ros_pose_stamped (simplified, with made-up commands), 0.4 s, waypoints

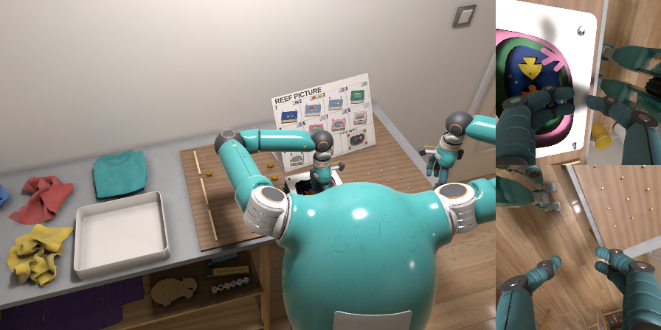R 295 -316 187, -1 1 -100, 99 -13 -1, 49, tips 0 -34 145, 12 32 146, -12 32 146. L 317 38 74, -21 -7 -98, -94 -25 22, 14, tips 0 19 130, 12 -13 131, -12 -12 130. Base. Camera -611 252 1174, 71 3 -71, 1 -100 -4
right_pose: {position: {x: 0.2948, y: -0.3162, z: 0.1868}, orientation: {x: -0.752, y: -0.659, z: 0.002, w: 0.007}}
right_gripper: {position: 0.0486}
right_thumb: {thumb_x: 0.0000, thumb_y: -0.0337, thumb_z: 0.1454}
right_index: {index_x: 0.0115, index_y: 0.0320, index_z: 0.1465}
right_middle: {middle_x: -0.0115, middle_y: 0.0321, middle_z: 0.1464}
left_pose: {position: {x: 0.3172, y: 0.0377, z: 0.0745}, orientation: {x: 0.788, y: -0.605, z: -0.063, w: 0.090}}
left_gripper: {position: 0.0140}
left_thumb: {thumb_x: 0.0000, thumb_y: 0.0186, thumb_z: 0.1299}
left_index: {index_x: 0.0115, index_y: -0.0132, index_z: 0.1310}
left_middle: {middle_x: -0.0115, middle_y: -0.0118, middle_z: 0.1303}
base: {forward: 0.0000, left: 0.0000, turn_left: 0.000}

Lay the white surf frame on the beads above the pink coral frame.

right_pose: {position: {x: 0.2948, y: -0.3163, z: 0.1870}, orientation: {x: -0.752, y: -0.659, z: 0.002, w: 0.007}}
right_gripper: {position: 0.0488}
right_thumb: {thumb_x: 0.0000, thumb_y: -0.0336, thumb_z: 0.1454}
right_index: {index_x: 0.0115, index_y: 0.0314, index_z: 0.1465}
right_middle: {middle_x: -0.0115, middle_y: 0.0319, middle_z: 0.1465}
left_pose: {position: {x: 0.3173, y: 0.0378, z: 0.0763}, orientation: {x: 0.788, y: -0.605, z: -0.063, w: 0.089}}
left_gripper: {position: 0.0292}
left_thumb: {thumb_x: 0.0000, thumb_y: 0.0270, thumb_z: 0.1297}
left_index: {index_x: 0.0115, index_y: -0.0233, index_z: 0.1311}
left_middle: {middle_x: -0.0115, middle_y: -0.0221, middle_z: 0.1303}
base: {forward: 0.0000, left: -0.0001, turn_left: 0.000}
